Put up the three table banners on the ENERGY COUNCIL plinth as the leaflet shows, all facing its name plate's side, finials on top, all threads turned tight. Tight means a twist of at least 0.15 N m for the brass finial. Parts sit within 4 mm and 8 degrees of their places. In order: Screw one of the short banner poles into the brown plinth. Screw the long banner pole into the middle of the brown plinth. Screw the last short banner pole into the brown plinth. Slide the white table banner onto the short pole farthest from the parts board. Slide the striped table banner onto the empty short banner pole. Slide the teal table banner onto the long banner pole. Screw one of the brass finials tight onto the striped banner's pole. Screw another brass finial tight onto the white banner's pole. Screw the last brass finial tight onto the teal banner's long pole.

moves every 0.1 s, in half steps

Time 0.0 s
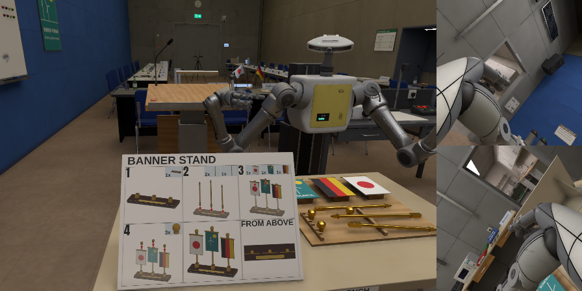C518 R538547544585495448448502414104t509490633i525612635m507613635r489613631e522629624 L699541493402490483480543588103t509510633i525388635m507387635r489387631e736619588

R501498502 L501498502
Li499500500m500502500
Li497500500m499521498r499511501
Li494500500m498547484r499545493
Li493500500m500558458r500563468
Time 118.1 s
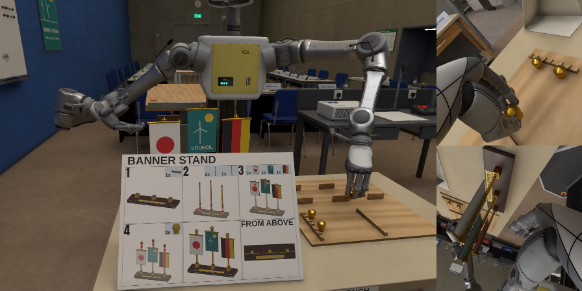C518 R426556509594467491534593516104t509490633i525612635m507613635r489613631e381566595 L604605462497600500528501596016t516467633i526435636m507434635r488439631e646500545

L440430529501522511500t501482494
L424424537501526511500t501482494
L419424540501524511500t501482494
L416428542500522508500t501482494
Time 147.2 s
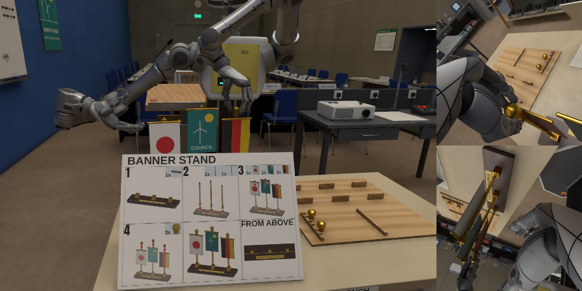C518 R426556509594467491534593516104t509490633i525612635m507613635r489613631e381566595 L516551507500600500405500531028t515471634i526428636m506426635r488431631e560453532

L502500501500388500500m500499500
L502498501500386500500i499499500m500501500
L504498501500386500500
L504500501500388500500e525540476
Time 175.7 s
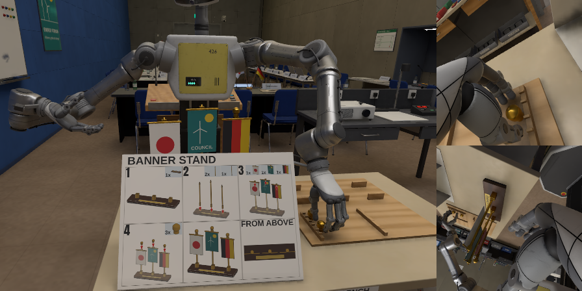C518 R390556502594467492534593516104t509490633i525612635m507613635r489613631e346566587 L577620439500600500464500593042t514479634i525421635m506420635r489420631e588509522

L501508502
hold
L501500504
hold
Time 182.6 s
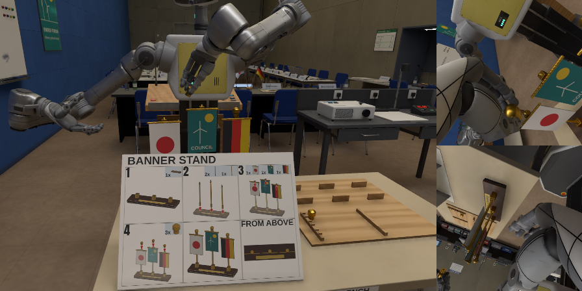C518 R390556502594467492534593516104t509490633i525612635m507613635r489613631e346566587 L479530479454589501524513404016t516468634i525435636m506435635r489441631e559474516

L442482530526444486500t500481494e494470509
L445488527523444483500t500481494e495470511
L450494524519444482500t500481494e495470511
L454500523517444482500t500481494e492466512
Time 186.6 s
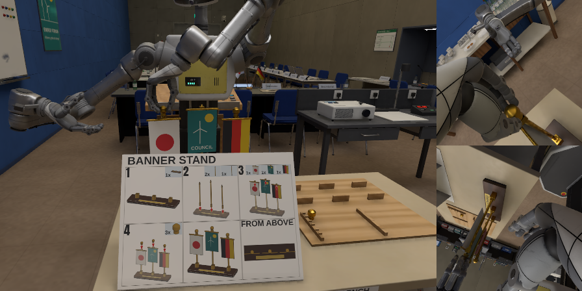C518 R390556502594467492534593516104t509490633i525612635m507613635r489613631e346566587 L456549490500600500600500494017t515469634i525436636m506435636r489441631e545453524

L501496502t498487496
Lt499484495i498511496
Lt499482495i498512496m500504498
Lt499481494
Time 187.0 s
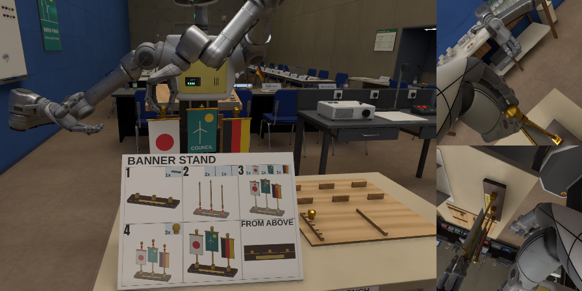C518 R390556502594467492534593516104t509490633i525612635m507613635r489613631e346566587 L456548490500600500600500494017t515468634i525436635m506435635r489441631e545453524

Lt499480494i498514495m500505498e499508496
Lt499479494i497515495m500506498e509518490
Lt499479494r500501500e514526485
L503498503500504500500t499479494e517534482
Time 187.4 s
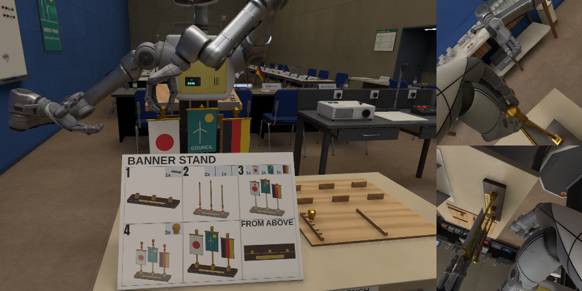C518 R390556502594467492534593516104t509490633i525612635m507613635r489613631e346566587 L456548490500600500600500494016t515468634i525436636m506435636r489441631e547456523

L503498503500520500500t499479493e512544478
L503498503500540500500t499479493i498515494
L503500503501566498500t499479493
L501502502501588498500t499479493
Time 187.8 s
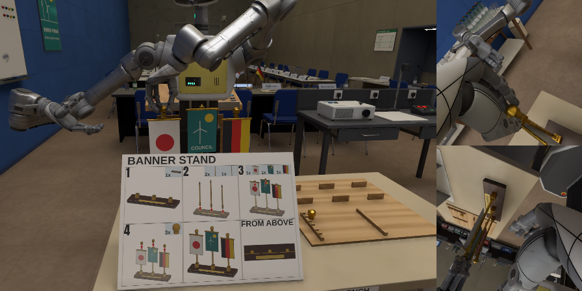C518 R390556502594467492534593516104t509490633i525612635m507613635r489613631e346566587 L456549490500600499591500458016t515468634i526436636m506435636r489442631e548465518

L501504502502596501500t499479493
L501504502502598501500t499479493
L503504503500600500500t499479493
L501504504501600498500t499479493
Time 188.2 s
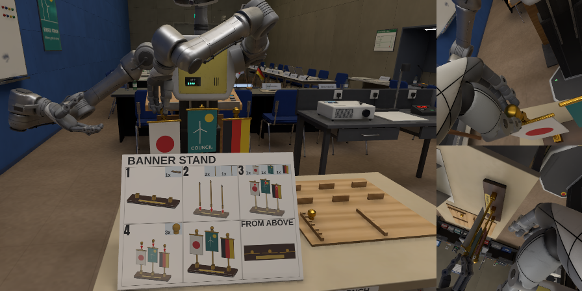C518 R390556502594467492534593516104t509490633i525612635m507613635r489613631e346566587 L457550490499600500541500409016t515468634i526436636m506435636r489442631e533477514

L500504506501598498500t499479493
L500504506499594498500t499479493
L502502507499580498500t499479493
L503502505499558498500t499484495i498511496m500504498
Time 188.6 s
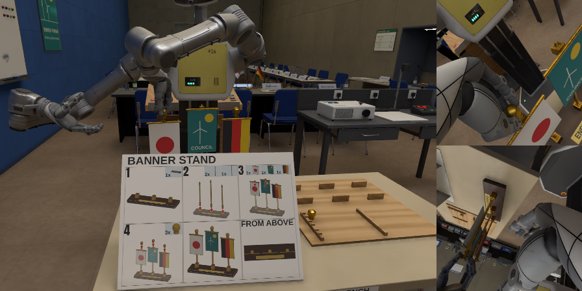C518 R390556502594467492534593516104t509490633i525612635m507613635r489613631e346566587 L456551490499600501481500402016t515468634i526436636m506435636r489442631e515484516

L503500505499534498500t500495499i499504499m500501500
L501500504499516498500t500501500i500499500m500499500
L501500504500508500500r500499500
L501500502500502500500i500499500m500499500r500498500
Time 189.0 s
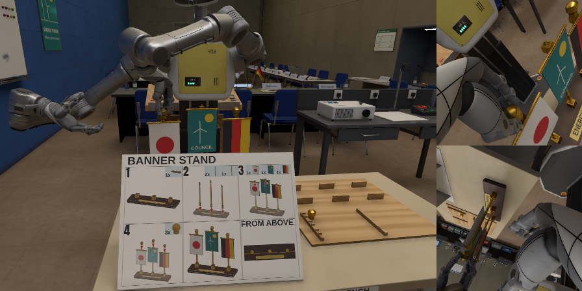C518 R390556502594467492534593516104t509490633i525612635m507613635r489613631e346566587 L456551490500600500469500405019t515470634i526435636m506434636r489441631e510484517

L503498503500482500500t500501500i500499500m500499500
L503496505500458500500t500503500i500497500m500497500r500496500
L505496503500430500500t499506499i500491499m500491499r500491500
L505496503500410500500t499505500i499491500r500488500
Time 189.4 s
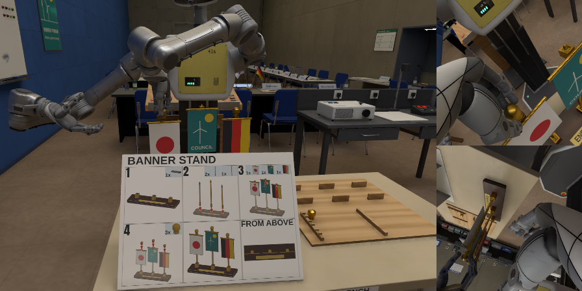C518 R390556502594467492534593516104t509490633i525612635m507613635r489613631e346566587 L456551490501600500506500400030t514474634i526429635m506428635r489434631e517484515

L505496503499398502500t500502500i499494500r500490500
L505496505499398502500t500498500r500493500e601466494
L503496505499398502500
L503496505499398502500
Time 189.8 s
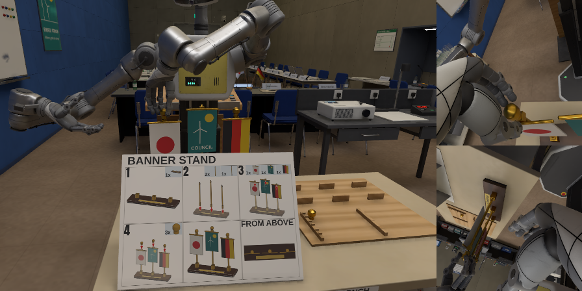C518 R390556502594467492534593516104t509490633i525612635m507613635r489613631e346566587 L457551490502600500572499430032t515474634i525425636m506425635r489425631e538476514

L503496505499398504500
L503496503499400504500
L503496503499416504500
L503496503499440504500t500499501i500502500m500501501r500502500
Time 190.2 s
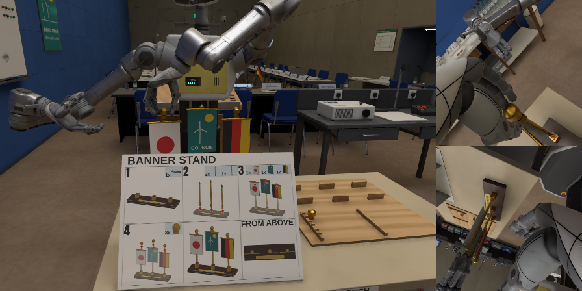C518 R390556502594467492534593516104t509490633i525612635m507613635r489613631e346566587 L457551491501600500599499488032t515473634i525425636m506425635r489425631e551465519

L501496502499470502500t501496501i500506500m500504501r500505500
L501498502t501495500m500505500
L501500502499504502500t501494500i500506500m500506500r500505500
L503500503499508502500t501495500i500505500m500506500r500505500
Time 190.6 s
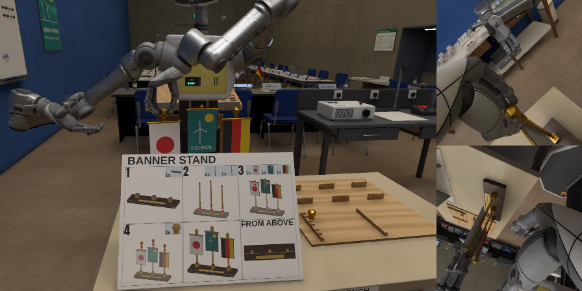C518 R390556502594467492534593516104t509490633i525612635m507613635r489613631e346566587 L457551490500600501600500494020t515468635i525432636m506431636r489431631e552462520

L503498503500524500500t500499500i500501500m500501500
L501496502498542499500t501492497i499505498m500501498r500505500
L499498502500566500500t501484495i499508497m500503498
L499498502500586500500t501482494i499510497m500505498e447558473
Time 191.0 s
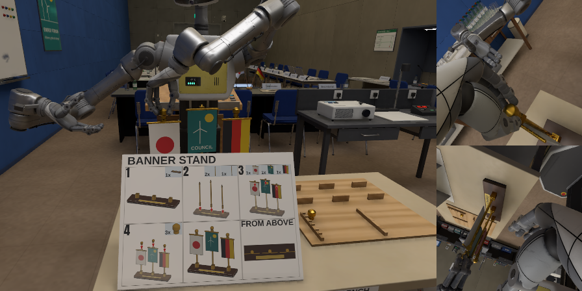C518 R390556502594467492534593516104t509490633i525612635m507613635r489613631e346566587 L457551490500600500591500459017t516465634i525434635m506431635r489436631e550469517

L501500502500596500500t501482494i499510497m500506498
L499498502500598500500t501482494m500507498
L499498502501600498500t501482494i498511496m500508497r500501500
L499500504501598498500t501482494
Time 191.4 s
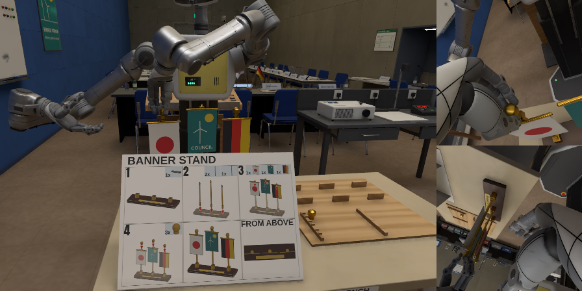C518 R390556502594467492534593516104t509490633i525612635m507613635r489613631e346566587 L457551490499600500541500409016t516465634i525434635m506431635r489437631e534480513

L501500504499598498500t501481494
L501498504499596498500t501481494
L501498504499578496500t501481494
L501498504499556496500t501486495i499508497m500506498
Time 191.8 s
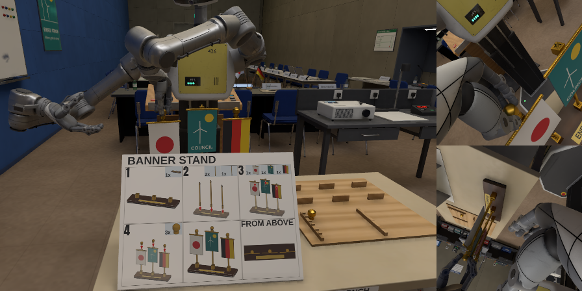C518 R390556502594467492534593516104t509490633i525612635m507613635r489613631e346566587 L456551490500600501481500402016t516465634i525434635m506431635r489438631e515485515

L503498505499534498500t500495498i500503499m500502499
L503498505498516499500t500501500i500499500m500499500
L503498505498506499500r500499500
Li500499500m500499500r500498500
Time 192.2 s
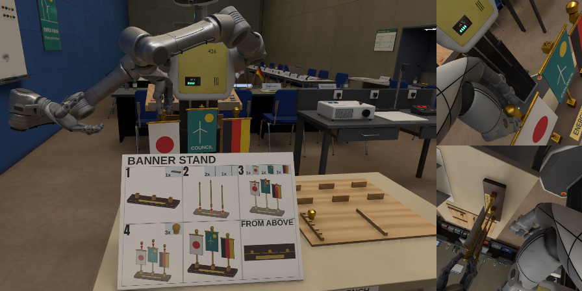C518 R390556502594467492534593516104t509490633i525612635m507613635r489613631e346566587 L456551490500600500470500405019t516467634i525433635m506430635r489437631e511485516

L501500502501482498500t500501500i500499500m500499500e498504501
L501500502500458500500t500502500i500497500m500497500r500496500
L503498503500430500500t499506500i500494500m500494500r500493500
L507498504500410500500m500496500r500490500
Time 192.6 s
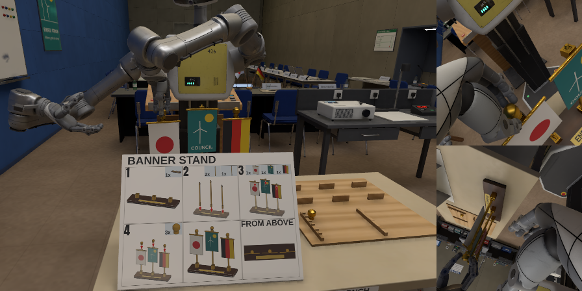C518 R390556502594466492534593516104t509490633i525612635m507613635r489613631e346566587 L456551490501600500506500400028t515471634i525428635m506425635r489431631e517484515

L508498502499400502500i500496500m500499500r500492500
L505496503499398502500
L503496505499398502500e601464502
L503496505499396504500
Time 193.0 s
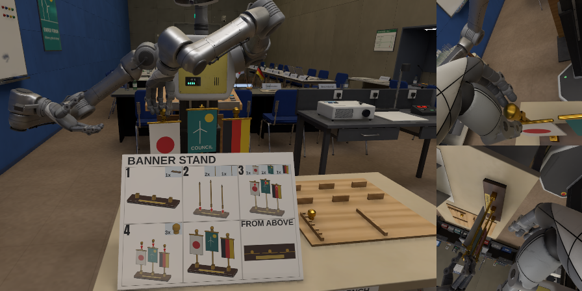C518 R390556502594467492534593516104t509490633i525612635m507613635r489613631e346566587 L457551490502600500572498430031t515473634i525426635m506425635r489425631e538477514

L503496505499396504500
L503496503499402504500
L503494503499418504500
L503496503499440504500t500499500m500501500r500502500
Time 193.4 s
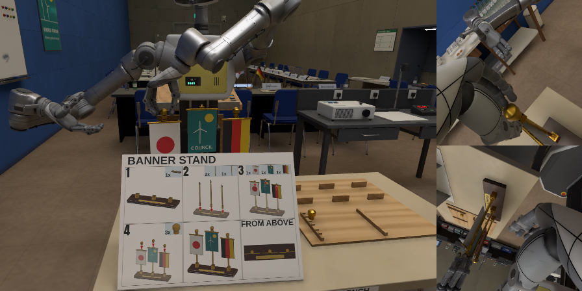C518 R390556502594467492534593516104t509490633i525612635m507613635r489613631e346566587 L457551490501600500599499488031t515473634i525426635m506425635r489425631e551465518

L501498504499470502500t501496500i499504500m500505500r500505500
Lr500505500
L501498502499502502500t501496500i500504500m500505500r500505500
L504496501499508502500t500497500i500504500m500505500r500505500
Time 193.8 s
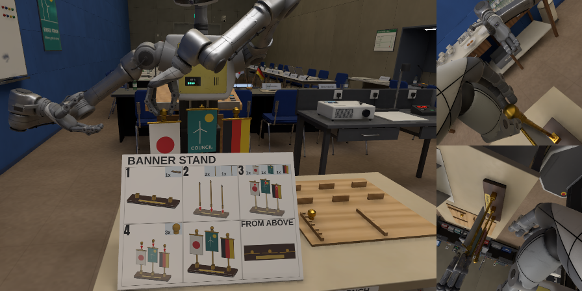C518 R390556502594467492534593516104t509490633i525612635m507613635r489613631e346566587 L457551491500600500600500495022t515469634i525430635m506431635r489431631e552462520

L503496503500524500500t500497500i500504500
L501498504500544500500t500501500i500499500m500501500
L499500502500568500500t500493498i500502499m500502499r500503500
L502500501500586500500t501485496i499506498m500504498r500502500e449560474
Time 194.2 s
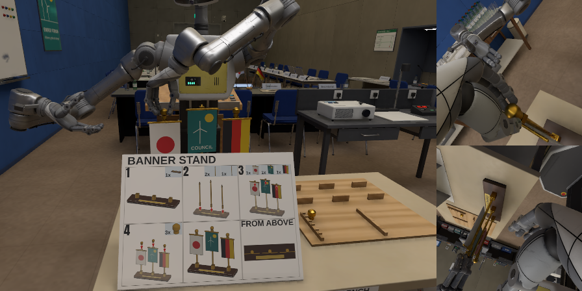C518 R390556502594467492534593516104t509490633i525612635m507613635r489613631e346566587 L457551490500600500591500458019t516467634i525432635m506433635r489435631e550470517

L502500501500596500500t502480494i499510497m500505498
L499498502500598500500t501483495i499510497m500505498
L499500504501598498500t501482494i499512496m500507497r500502500
L499500504501598498500t501483494
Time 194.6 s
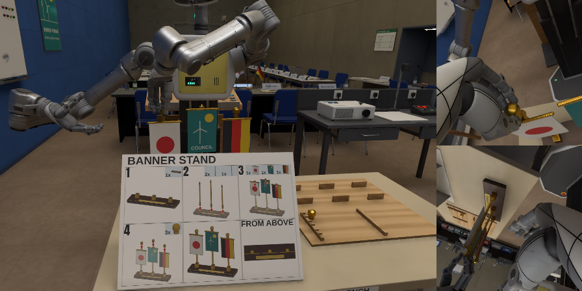C518 R390556502594467492534593516104t509490633i525612635m507613635r489613631e346566587 L457551490499600500549500413016t516465633i525432635m507433635r489436631e534480513

L501498504501598498500t501482494
L501498504499596498500t501483494
L500498506499578498500t501483494
L500498506499556498500t501483494
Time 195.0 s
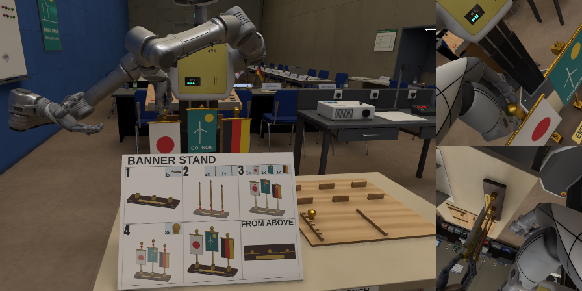C518 R390556502594467492534593516104t509490633i525612635m507613635r489613631e346566587 L456551490499600501481500402016t516465633i526432635m507433635r489438631e516485515

L503498505499532498500t501483495
L503498503t501483495
Lt500486496i498510497m500506498e482500505
Lt500489497i498508498
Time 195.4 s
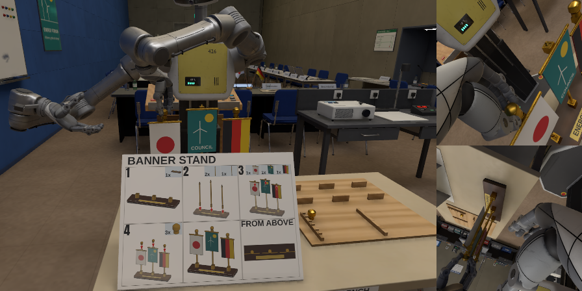C518 R390556502594467492534593516104t509490633i525612635m507613635r489613631e346566587 L457551490500600500472500404016t516465634i526432635m507433635r489438631e512485516

Lt500489497
Lt500490497i499507498m500504498
L503500503500502500500t500495499i500503499m500502499
Lt500499500i501500500m500499500
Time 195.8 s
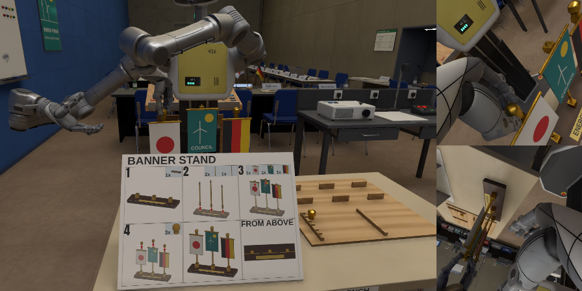C518 R390556502594467492534593516104t509490633i525612635m507613635r489613631e346566587 L456551490500600500471500404018t516466634i525432635m507433635r489438631e511484517

L503498505500504500500t500501500i500499500r500499500
Li500499500m500499500r500498500
L503500505500486500500t500501500i499499500m500499500
L503500503500464500500t500502500i500498500m500497500r500497500
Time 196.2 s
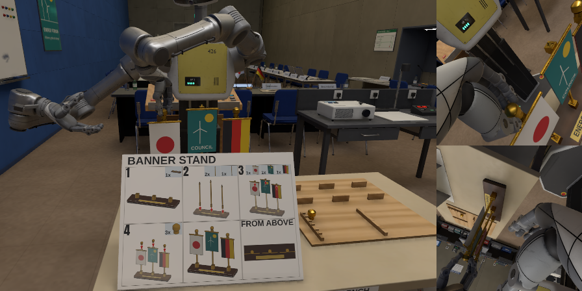C518 R390556502594467492534593516104t509490633i525612635m507613635r489613631e346566587 L456551490500600500473500404021t516468634i526430635m507431635r489436631e511484517

L504498501500436500500t499505500i500494500m500494500r500494500
L506498502500414500500i500495500r500491500
L505496503499400502500r500491500
L505496503499398502500i499500500
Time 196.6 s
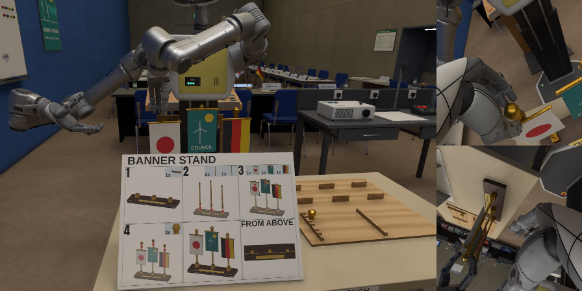C518 R390556502594467492534593516104t509490633i525612635m507613635r489613631e346566587 L457551490501600500530499405031t515473634i525425635m507426635r489427631e527482513

L503494505499398502500e599462502
L503496505499398502500
L503496505499398504500
L503496505499398504500
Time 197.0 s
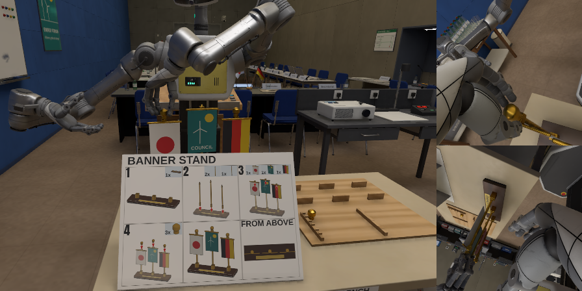C518 R390556502594467492534593516104t509490633i525612635m507613635r489613631e346566587 L457551490502600500591499458031t515473634i524426635m507426635r489425631e546473515

L503496503499414504500
L503496503499436504500t500499500m500501500r500501500
L501496502499464502500t501496500i500503500m500505500r500505500
L501496502499488502500t501495500i500504500
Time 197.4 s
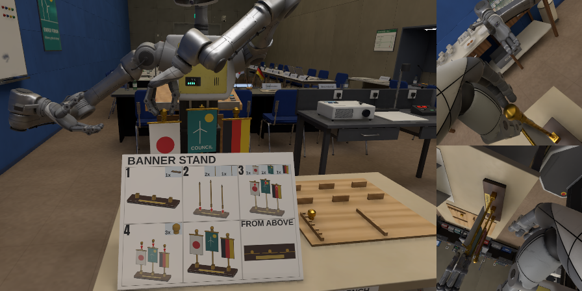C518 R390556502594467492534593516104t509490633i525612635m507613635r489613631e346566587 L457551491501600500600499496029t515472634i524426635m507427635r489426631e552463520

L501498502499502502500i500504500m500505500r500505500
L503498503498506501500t501497500i500504500m500505500r500505500
L503498503500520500500t500497500i500504500
L501498504500538500500t500501500i500502500m500501499r500503500
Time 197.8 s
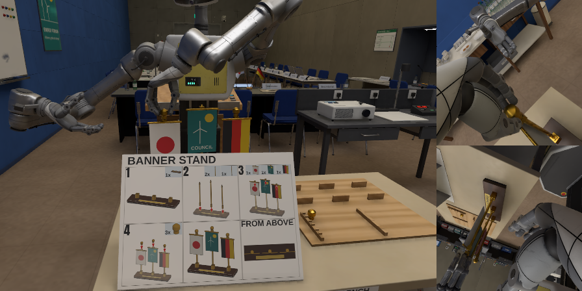C518 R390556502594467492534593516104t509490633i525612635m507613635r489613631e346566587 L457551491500600500599500486020t515468634i524432635m507432636r489433631e552464519

L501500502500562500500t501489497i500504499m500503498r500503500
L500500500500584500500t502476492i499511496m499507497
L500500500500596500500t503468487i498515494m499509496r500502500
L499500502501598498500t503472488i498515494e409550484
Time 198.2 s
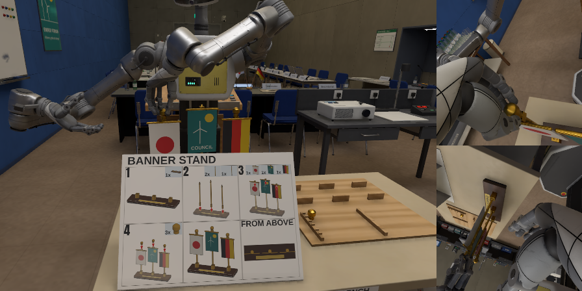C518 R390556502594467492534593516104t509490633i525612635m507613635r489613631e346566587 L457551490499600500573500432015t516464633i525433635m506432635r489436631e545476514

L501498504501598498500t502473489i498516494m500511496r500502500
L501498504501598498500t502474490
L499498504501600498500t502475490
L499500504499598498500t501477491i498514495m500510496
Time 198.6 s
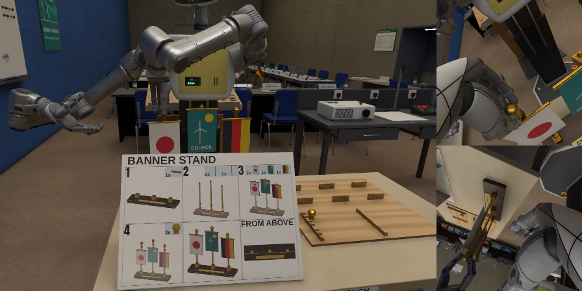C518 R390556502594467492534593516104t509490633i525612635m507613635r489613631e346566587 L456551490499600501510501401015t516464633i525433635m506432635r489438631e525484513

L501498504499582498500t501480493i498513496m500509497
L501498504499562498500t501483495i498511497m500508498
L503498505499538498500t500493498i499504499m500503499
L503500505499518498500t500499500i500500499m500500499
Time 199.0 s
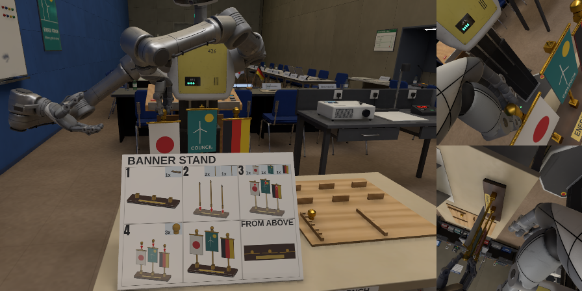C518 R390556502594467492534593516104t509490633i525612635m507613635r489613631e346566587 L456551490499600501472501404017t516466634i525433635m506432636r489438631e512486516

L503500503499508498500t500500499i500499500m500499500r500499500
Li500499500m500499500r500498500
L503498505498486499500t500500499i500499500m500499500
L503498505498464499500t500501500i500498500m500498500r500497500e521500493
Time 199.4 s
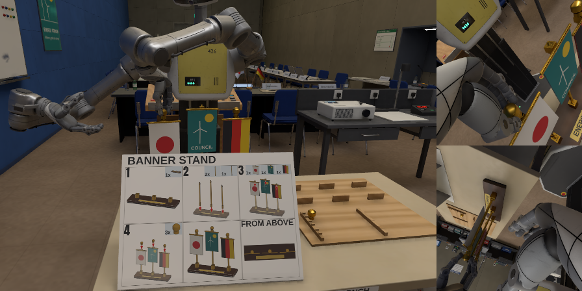C518 R390556502594467492534593516104t509490633i525612635m507613635r489613631e346566587 L456551490500600500477500403020t516467633i525431635m506430636r489436631e512486516

L503498503500436500500t499506500i500494500m500494499r500493500
L506498502500412500500t499507501m500495500r500490500
L506498502499400502500t499505501e597480485
L505498503499398502500r500495500
